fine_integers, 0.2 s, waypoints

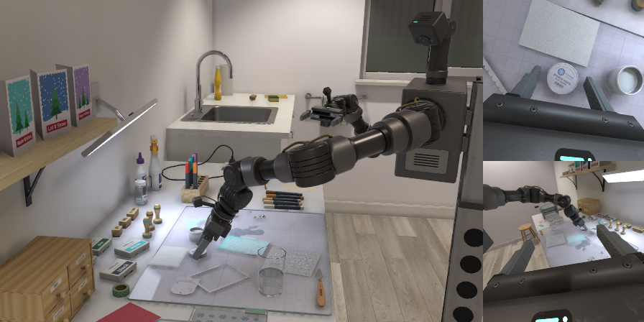R 443 -69 1088, 10 99 -7, 99 -9 6, 110. L 635 508 785, 50 18 -85, 34 -94 0, 76. Camera -10 1720 1438, 37 -89 -27, -92 -39 1
44251,-6878,108847,-13075,-12607,-12893,11000,63512,50793,78540,-28910,-5036,-8255,7600

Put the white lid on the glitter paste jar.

44215,-6909,108915,-13063,-12612,-12906,11000,63549,50852,78281,-28905,-5041,-8265,7600
